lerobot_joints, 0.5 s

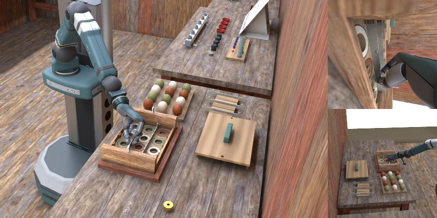R joints -61 34 94 -12 -53, 424 618 34, 69 25 -68, -19 97 16, 0, tips 15 37 124, 16 58 125, 6 45 63. Torso joints 469. Base. Camera 1328 1178 858, -76 -37 -54, -47 88 6
{"j1.pos": -60.9, "j2.pos": 34.3, "j3.pos": 94.5, "j4.pos": -12.5, "j5.pos": -53.0, "grip.pos": 0, "thumb_x.pos": 15.2, "thumb_y.pos": 37.4, "thumb_z.pos": 124.1, "index_x.pos": 16.4, "index_y.pos": 57.6, "index_z.pos": 125.2, "middle_x.pos": 6.3, "middle_y.pos": 44.8, "middle_z.pos": 62.8, "t1.pos": 468.9, "forward.pos": 0.0, "left.pos": 0.0, "turn_left.pos": 0.0}

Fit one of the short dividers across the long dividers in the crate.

{"j1.pos": -60.8, "j2.pos": 33.4, "j3.pos": 94.1, "j4.pos": -11.1, "j5.pos": -53.1, "grip.pos": 4, "thumb_x.pos": 15.3, "thumb_y.pos": 33.2, "thumb_z.pos": 124.1, "index_x.pos": 15.3, "index_y.pos": 60.4, "index_z.pos": 125.4, "middle_x.pos": 6.3, "middle_y.pos": 43.6, "middle_z.pos": 71.2, "t1.pos": 468.9, "forward.pos": 0.0, "left.pos": 0.0, "turn_left.pos": 0.0}
